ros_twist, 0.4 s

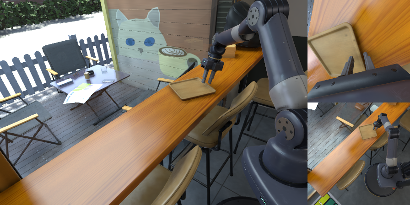R 161 -542 30, 28 7 -96, -93 -23 -29, 32. Camera 489 386 509, -2 -85 -53, -99 7 -8

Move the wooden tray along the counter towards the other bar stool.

twist: {linear: {x: -0.002, y: -0.001, z: -0.023}, angular: {x: 0.00, y: 0.00, z: -0.02}}
gripper: {position: 0.032}
